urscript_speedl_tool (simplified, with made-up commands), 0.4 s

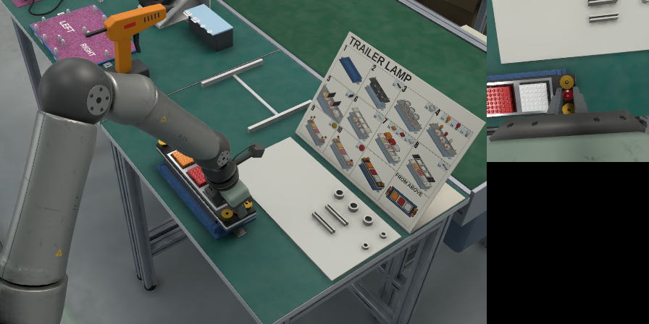R -4 1013 877, 23 96 17, 57 0 -82, 19. Base. Camera 1089, 1 70 71, 100 -1 0

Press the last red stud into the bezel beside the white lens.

speedl(in_tool([0.012, 0.000, -0.042, 0.00, 0.00, 0.00]), a=5)
rq_move(255)
set_base([0.000, 0.000, 0.000])
